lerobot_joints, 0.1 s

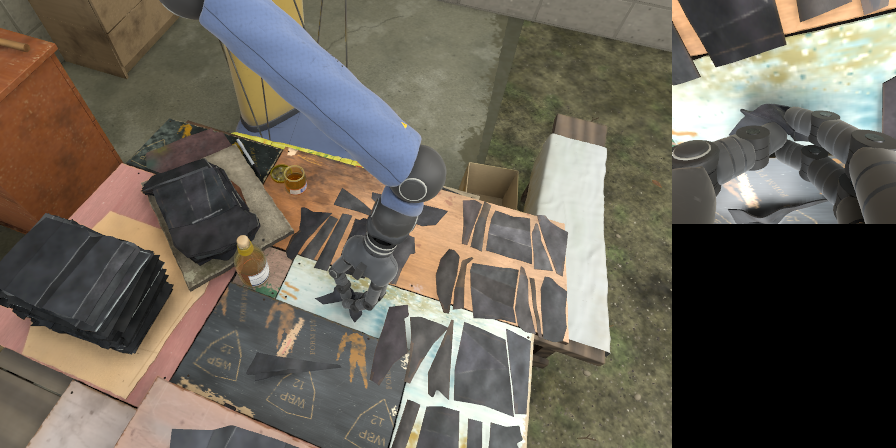R joints 89 29 -125 60 -70 2 109, 918 -465 757, -4 -30 -95, 96 25 -12, 0, tips 0 -9 175, 15 9 179, -15 3 176. Torso joints 733. Camera 1189 -717 1651, -41 32 -85, 62 78 0
{"j1.pos": 89.1, "j2.pos": 29.4, "j3.pos": -124.8, "j4.pos": 60.4, "j5.pos": -70.0, "j6.pos": 2.1, "j7.pos": 108.7, "grip.pos": 0, "thumb_x.pos": 0.0, "thumb_y.pos": -9.1, "thumb_z.pos": 174.6, "index_x.pos": 15.2, "index_y.pos": 9.4, "index_z.pos": 178.6, "middle_x.pos": -15.2, "middle_y.pos": 3.3, "middle_z.pos": 175.7, "t1.pos": 732.9}

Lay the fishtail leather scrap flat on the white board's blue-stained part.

{"j1.pos": 89.3, "j2.pos": 32.3, "j3.pos": -123.7, "j4.pos": 64.1, "j5.pos": -66.7, "j6.pos": 0.5, "j7.pos": 108.8, "grip.pos": 0, "thumb_x.pos": 0.0, "thumb_y.pos": -2.9, "thumb_z.pos": 172.0, "index_x.pos": 15.2, "index_y.pos": -0.5, "index_z.pos": 174.2, "middle_x.pos": -15.2, "middle_y.pos": 1.0, "middle_z.pos": 174.3, "t1.pos": 732.9}
